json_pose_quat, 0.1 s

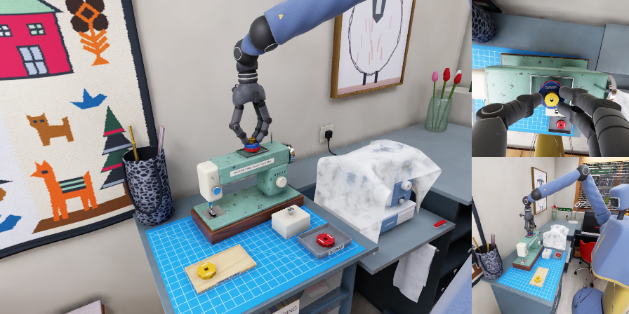R 775 117 1123, 0 0 -100, 7 -100 0, 26, tips 0 -25 176, 15 24 178, -15 23 178. Camera -26 539 1447, 84 -38 -40, -44 -90 -7
{"arm": {"position": [0.775, 0.117, 1.123], "rotation": [0.000, 0.999, 0.037, -0.002], "gripper": 0.026, "thumb": [0.000, -0.025, 0.176], "index": [0.015, 0.024, 0.178], "middle": [-0.015, 0.023, 0.178]}}

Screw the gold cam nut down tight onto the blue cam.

{"arm": {"rotation": [0.000, 0.972, 0.234, -0.002], "index": [0.015, 0.023, 0.177]}}
